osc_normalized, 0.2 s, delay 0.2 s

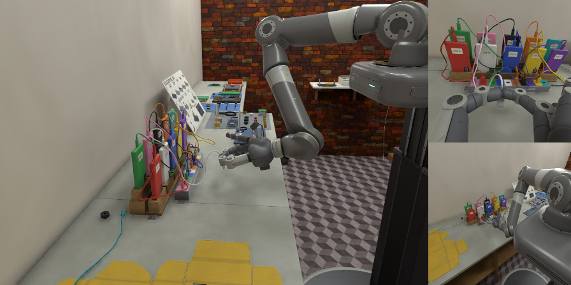R 557 -64 912, 94 -24 -25, -24 -97 4, 0, tips 0 -8 158, 30 126 155, 0 11 161, -30 120 161. Base. Camera 583 951 1338, 0 -94 -34, -100 1 -1

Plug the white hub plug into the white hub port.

[0.172, -0.107, -0.052, -0.013, -0.076, 0.024, 0.99, 0.000, 0.000, 0.000, 0.000, 0.000, 0.000, 0.000, 0.000, 0.000, 0.000, 0.000, 0.000, 0.000, 0.000, 0.000]
